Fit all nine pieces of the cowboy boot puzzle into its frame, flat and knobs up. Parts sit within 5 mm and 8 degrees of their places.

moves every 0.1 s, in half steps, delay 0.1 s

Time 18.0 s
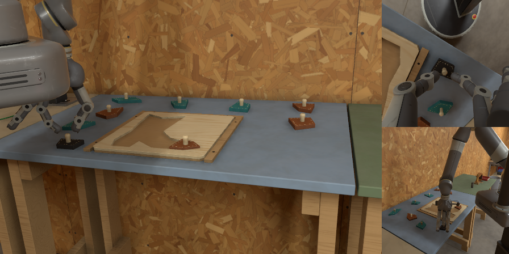C518 R412579500494600499401494485023t500476675i530624657m500522678r470624657e428416468

R500524500t500504499i500495505m500493498r500495505
R498514500t500501500i500501500m500500501r500501500
R500506500t500502499i500499500m500496499r500499500
Rt500505499i500498502m500493498r500498502
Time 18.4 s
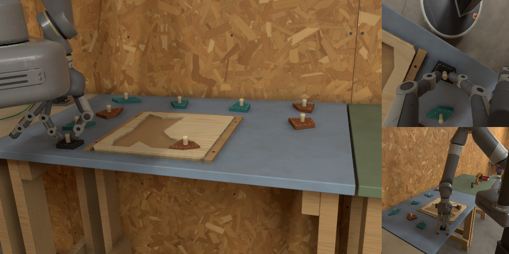C518 R412583500494600499401494485014t500480675i530623658m500517678r470623658e427420473

Rt500507498i500493506m500489496r500493506
R500500500i500493506m500491497r500493506
Rt500506498i500492506m500491497r500492506
R500498500t500506498i500493505r500493505
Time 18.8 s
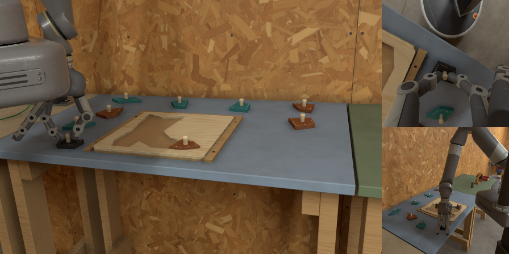C518 R412584500494600499401494485010t500481675i530615665m500515677r470615665e427420473

R502490500i500495503r500495503
R506478498i500495503r500495503
R520458494500502500500i500495503r500495503
R540442491i500494504r500494504
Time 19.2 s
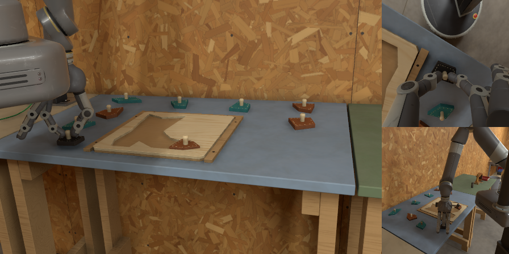C518 R413580500494600499401494485010t500481675i530608670m500515677r470608670e428418471

R568448486500504500500
R590466482500506502500
R602484480500508500500i500499500r500499500
R602498480500508500500
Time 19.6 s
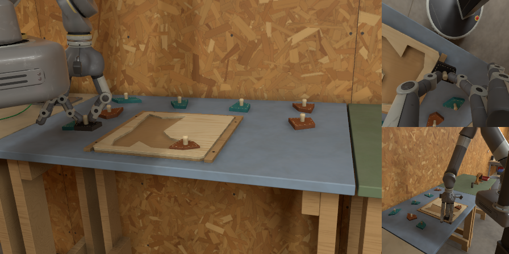C518 R429570497494600500401494489010t500481675i530603673m500515677r470603673e438411459

R590504484500506500500e546504483
R578510486500506498500i500497501r500497501
R552522491
R524532493i500496502r500496502
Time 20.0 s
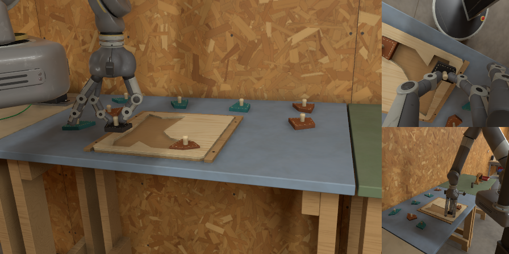C518 R448572494494600501400494494010t500481675i530600674m500515677r470600674e449411454

R508528498i500496502r500496502
R502518500
hold
R500500500500502500500
